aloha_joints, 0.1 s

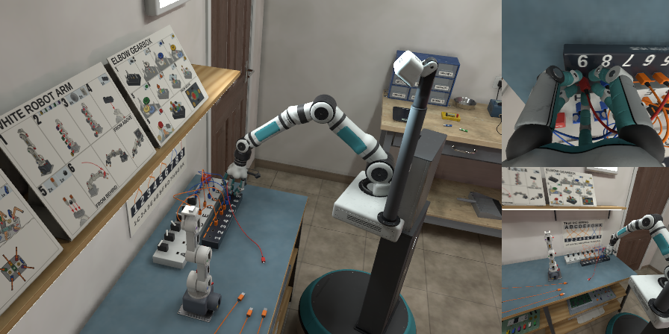R joints -16 45 87 13 40 -50, 674 217 70, 12 19 -98, 53 82 22, 26, tips 0 -22 147, 21 -7 147, 12 14 146, -13 19 147, -21 -7 147. Torso joints 622. Base. Camera -297 1647 1289, 44 -72 -53, -84 -55 5
[-0.283, 0.777, 1.511, 0.229, 0.692, -0.881, 0.17, 0.000, -0.022, 0.147, 0.021, -0.007, 0.147, 0.012, 0.014, 0.146, -0.013, 0.019, 0.147, -0.021, -0.007, 0.147, 0.622, 0.000, 0.000, 0.000]

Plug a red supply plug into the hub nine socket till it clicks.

[-0.283, 0.777, 1.509, 0.232, 0.693, -0.881, 0.11, 0.000, -0.016, 0.147, 0.016, -0.005, 0.147, 0.009, 0.013, 0.147, -0.010, 0.014, 0.147, -0.016, -0.005, 0.147, 0.622, 0.000, 0.000, 0.000]
